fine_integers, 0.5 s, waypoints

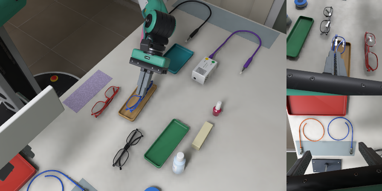R 556 -413 191, 0 0 -100, 0 100 0, 110. L 667 -21 76, 3 -71 -70, -99 7 -11, 3. Camera 917 -439 756, -29 49 -82, 89 45 -4
55644,-41309,19056,9,-31393,-33,11000,66694,-2090,7626,16714,-18806,8173,302

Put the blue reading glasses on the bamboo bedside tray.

55675,-41338,19023,6,-31401,-13,11000,65255,-1167,5629,16751,-18773,8028,450
